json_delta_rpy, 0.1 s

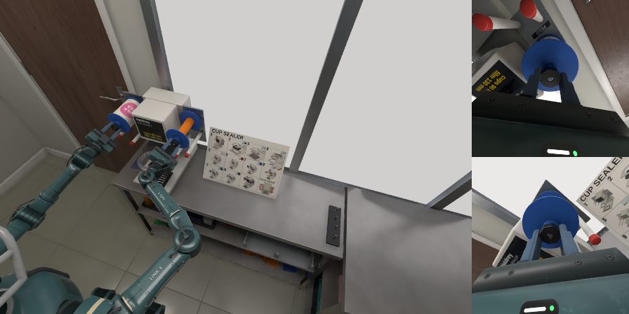R 728 -153 315, 99 -11 0, -8 -76 -65, 34. L 760 156 314, 100 -10 0, 6 63 77, 34. Base. Camera 88 -557 1077, 63 12 -76, 22 -98 3

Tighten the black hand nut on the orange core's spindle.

{"right": {"rotation": {"roll": 7.2, "pitch": -0.7, "yaw": 0.0}, "grip": 0.26}, "left": {"rotation": {"roll": 6.5, "pitch": -0.7, "yaw": 0.0}, "grip": 0.26}}
